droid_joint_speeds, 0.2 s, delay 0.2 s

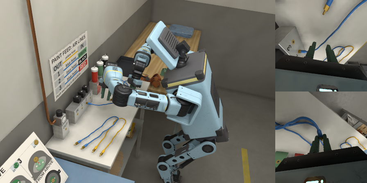R joints 128 20 -93 116 87 -71 53, 420 29 67, 16 28 -95, -71 70 9, 13. L joints 129 23 -96 87 88 -104 140, 556 155 82, 6 32 -95, -98 21 1, 34. Torso joints 378. Base. Camera 75 1374 1059, 18 -80 -57, -96 -27 8

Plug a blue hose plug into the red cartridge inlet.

[0.00, 0.01, 0.00, 0.01, 0.00, 0.00, 0.00, 1.00, -0.05, -0.03, -0.02, -0.03, -0.04, 0.04, 0.01, 0.69, 0.000, 0.000, 0.000, 0.00]
